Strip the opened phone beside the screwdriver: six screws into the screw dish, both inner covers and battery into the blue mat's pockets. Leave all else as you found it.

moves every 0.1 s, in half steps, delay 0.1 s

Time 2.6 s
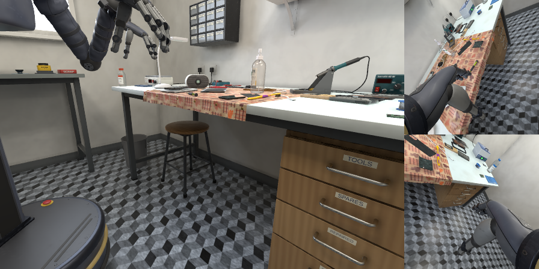C517 R463484378500600500600500494096t515488623i521606624m504606625r487607622l472604602e402465313 L434481478500600500400500506096t515512623i521394624m504394625r487393622l472396602e362484518

hold
R500494500 L500494500
R500480500e500482500 L500480500e502482501
R500466500e500464500 L500466500e498464499
R500460500e498458499 L500460500e496458500
R498466499e498462499 L498464499e496462500
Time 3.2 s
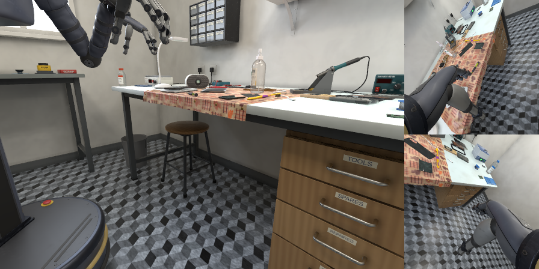C517 R463478378500600500600500494096t515488623i521606624m504606625r487607622l472604602e402461313 L434476478500600500400500506096t515512623i521394624m504394625r487393622l472396602e363480518

R498478499e498476499 L500478500e496474500
hold
L500500500
hold
hold
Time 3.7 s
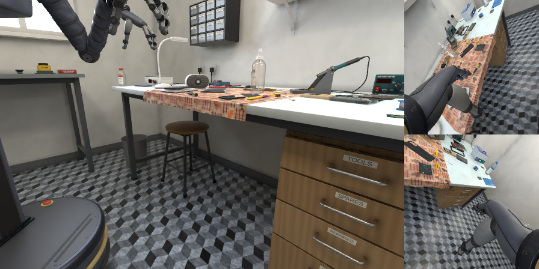C517 R463475378500600500600500494096t515488623i521606624m504606625r487607622l472604602e402456313 L434472478500600500400500506096t515512623i521394624m504394625r487393622l472396602e362475518

hold
Lr500501500
Li501500500m501500500r500518501l500505503
Li502500500r501547490l503533506
Li502500500m502500500r502563461l507560489
Lr502545450l507558460
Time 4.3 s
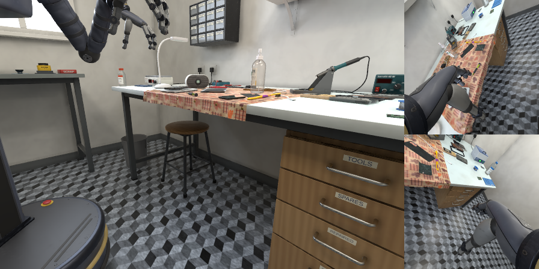C517 R463475378500600500600500494096t515488623i521606624m504606625r487607622l472604602e402456313 L434472478500600500400500506096t515512623i522395624m505394625r488428618l474417609e362475518

Lr501518457l502530454
Ll501506472
Lr501500494l500497490
Lr501500498l500499497
Rr500499500 Ll500499497
Ri501500500m501500500r500482501l500495503 Ll501501498
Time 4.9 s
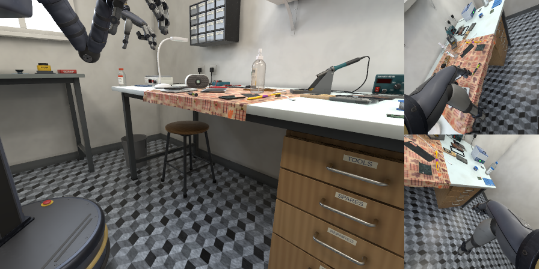C517 R463475378500600500600500494096t515488623i521606624m504606625r487607622l472604602e402456313 L434472478500600500400500506096t515512623i523394624m506394625r490460568l478460562e362475518

Ri502500500r501452490l503467506
Rm502500500r502438461l507440489
Ri502500500r502456449l507442460
Rr501482461l502470454
Rr501498480l500494469
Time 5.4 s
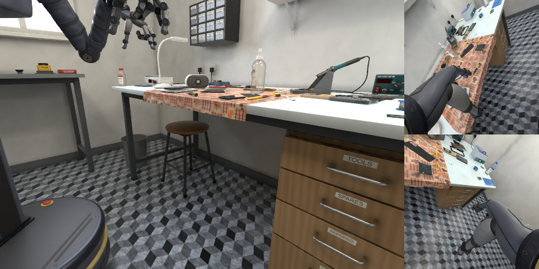C517 R463475378500600500600500494096t515488623i523605624m506606625r489542587l478544592e402456313 L434472478500600500400500506096t515512623i523394624m506394625r490460567l479461560e362475518

Rl501502489
Rr500500495l500501497
R501500498499498502500r500500498l501500498
R500500496498494503500
R502502489496488507500
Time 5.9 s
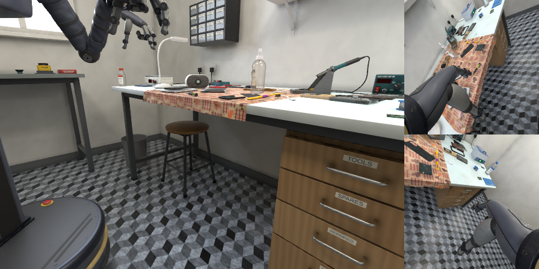C517 R463475378499600500600501495096t515488623i524605624m506606625r490540566l478539560e402456313 L434472478500600500400500506096t515512623i523394624m506394625r490460567l479461560e362475518

R502504482492482512500e499496494
R501504477490476515500e499496494
R500502474491468518500e499492490
R503498469493462519500e500488486
R503494466495458518500e498486484
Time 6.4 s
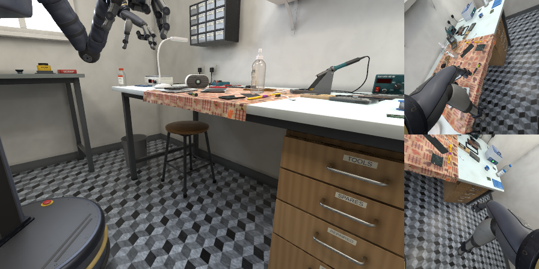C517 R463476373488599491598513515096t515488623i524605624m506606625r490540566l479539560e402454311 L434472478500600500400500506096t515512623i523394624m506394625r490460567l479461560e362475518

R503488466499454516500e496484483
R504484464503450514500e496484483
R506480466505446510500e496484481
R507474467509446504500e496484483
R509470468514448500500
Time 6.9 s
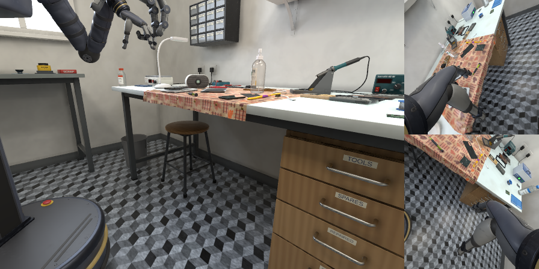C517 R463472363480597484579526556096t515488623i524605624m506606625r490540566l479539560e401449306 L434472478500600500400500506096t515512623i523394624m506394625r490460567l479461560e362475518

R508468472517452496500
R509466475516456494500
R511466476516460489500
R510470480516466486500
R508474484515474488500
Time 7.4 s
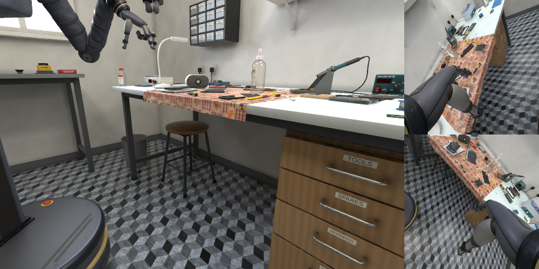C517 R467463356491599492547512588096t515488623i524605624m506606625r490540566l479539560e400446302 L434472478500600500400500506096t515512623i523394624m506394625r490460567l479461560e362475518

R506478487511480490500e498490489
R504484491507486493500
hold
R500498500
hold
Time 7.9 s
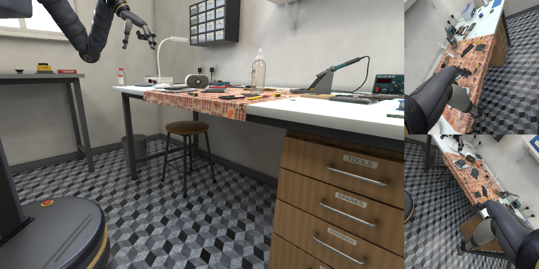C517 R468458353500600500532500595096t515488623i524605624m506606625r490540566l479539560e400444300 L434472478500600500400500506096t515512623i523394624m506394625r490460567l479461560e362475518

hold
R488500478500516500500
R478498457500532500500
R471496448500536500500
R470496450500536500500
R472496451500538500500
